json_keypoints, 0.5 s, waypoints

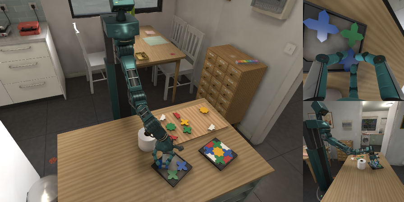R 721 17 43, 39 -15 -91, 10 -97 21, 29, tips 0 -27 152, 13 7 148, -23 13 152. Base. Camera 1186 -248 908, -72 29 -64, 35 94 3
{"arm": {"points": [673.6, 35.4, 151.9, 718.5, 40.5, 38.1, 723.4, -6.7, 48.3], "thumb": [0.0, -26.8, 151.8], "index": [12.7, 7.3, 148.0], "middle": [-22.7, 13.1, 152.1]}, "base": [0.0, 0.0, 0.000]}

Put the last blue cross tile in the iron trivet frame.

{"arm": {"points": [672.6, 33.5, 146.2, 718.3, 31.5, 34.0, 721.6, -1.3, 41.0], "thumb": [0.0, -17.8, 148.8], "index": [12.8, 6.9, 148.0], "middle": [-12.0, 5.3, 147.8]}}
